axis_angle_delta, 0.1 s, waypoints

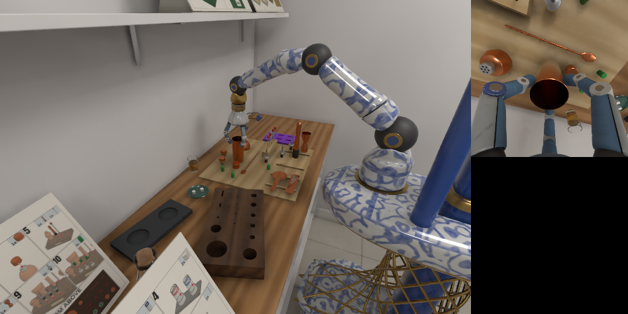R 642 -1 114, 1 0 -100, 0 100 0, 53, tips 0 -35 146, 30 17 147, -30 17 146. Base. Camera 58 852 616, 50 -71 -49, -82 -57 -1

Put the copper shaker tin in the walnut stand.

position: 0.0 0.0 0.1; rotation: -0.99 0.10 -0.05 0.4; gripper: 3.9; thumb: 0.0 1.0 -0.3; index: -1.4 -0.9 -0.5; middle: 1.5 -0.9 -0.5
base: 0.0 0.0 0.0
